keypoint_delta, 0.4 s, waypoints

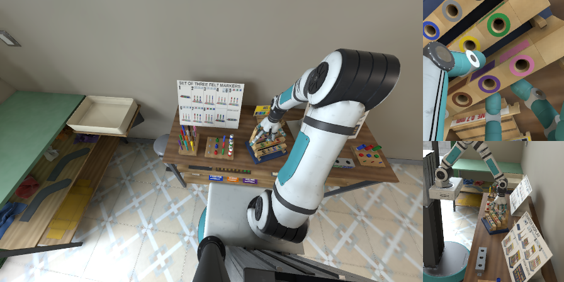R 325 732 474, 2 100 -5, -30 6 95, 38, tips 0 -27 147, 112 -36 130, 16 22 147, -16 22 147, -108 -35 134. Base. Camera 844, 0 86 51, 100 0 0

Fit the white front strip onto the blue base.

R500386500499501505501500496t500500500i501499499m501500499r500500499l494499496 B500500500
